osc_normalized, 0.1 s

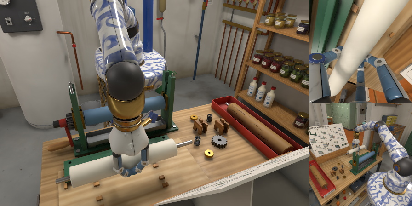R 644 -174 89, 0 -1 -100, 100 -1 0, 26, tips 0 -51 146, 5 4 146, -5 4 146. Base. Camera 987 -261 519, -77 34 -54, 39 92 2

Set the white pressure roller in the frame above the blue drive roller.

[0.001, 0.004, 0.138, 0.000, 0.000, 0.000, 0.39, 0.000, 0.000, 0.000, 0.000, 0.000, 0.000, 0.000, 0.000, 0.000, 0.000, 0.000, 0.000]
